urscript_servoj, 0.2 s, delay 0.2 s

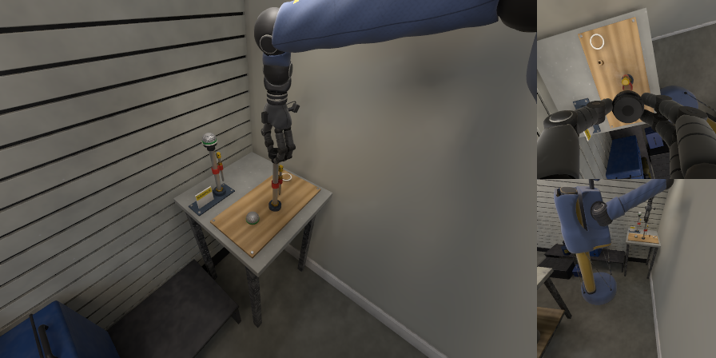R joints 117 8 -108 92 -74 26 -49, 758 116 1049, 1 1 -100, -74 -68 -1, 42, tips 0 -32 176, 15 32 177, -15 32 177. Torso joints 637. Base. Head 11 40. Camera 141 14 1462, 75 15 -65, 20 -98 0
servoj([2.0387, 0.1372, -1.8924, 1.5997, -1.2991, 0.4453, -0.8611])
rq_move(184)
set_thumb([0.000, -0.032, 0.176])
set_index([0.015, 0.032, 0.177])
set_middle([-0.015, 0.032, 0.177])
set_torso([0.637])
set_base([0.000, 0.000, 0.0000])
set_head([0.2003, 0.7016])

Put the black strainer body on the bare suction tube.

servoj([1.9774, 0.1487, -1.8114, 1.5791, -1.3898, 0.3909, -0.0912])
rq_move(209)
set_thumb([0.000, -0.014, 0.170])
set_index([0.015, 0.017, 0.174])
set_middle([-0.015, 0.018, 0.173])
set_torso([0.639])
set_base([0.000, 0.000, 0.0001])
